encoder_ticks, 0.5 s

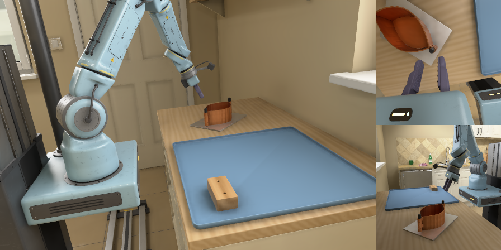R joints -24 30 27 114 -70 45 -91, 462 311 151, 41 -5 -91, -12 -99 -1, 30. Torso joints 499. Base. Camera 239 -766 406, 14 94 -33, 98 -17 -9
1776,2387,2360,3341,1249,2563,1008,30,499,0,0,2048

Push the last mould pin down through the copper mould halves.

1803,2315,2386,3391,1295,2570,979,30,499,0,0,2048
